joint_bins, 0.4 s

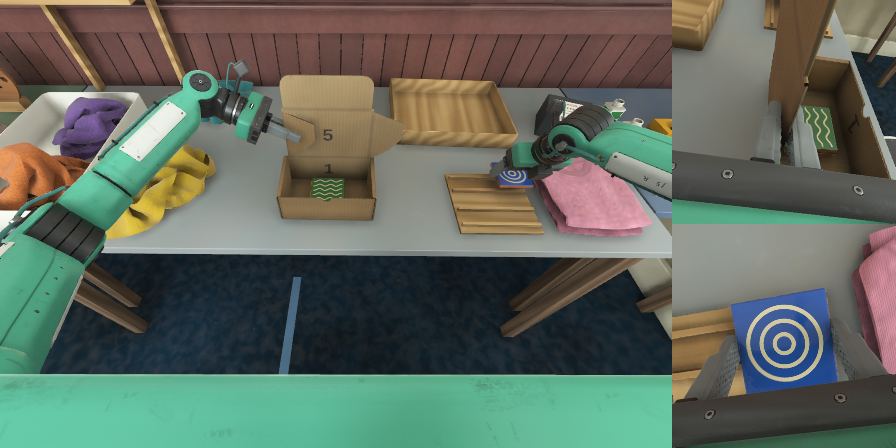R joints 72 65 -84 96 -113 60 -143, 664 -431 815, 43 0 -90, -1 -100 -1, 79. L joints 58 30 -51 69 119 -75 107, 694 91 904, -10 -91 -40, -99 11 1, 6. Torso joints 561. Base. Head 0 54. Camera 129 -1 1342, 59 0 -81, 0 -100 0

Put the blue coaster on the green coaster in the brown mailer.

140 106 134 158 114 164 173 165 128 128 128 128 128 128 128 0 128 128 128 128 128 128
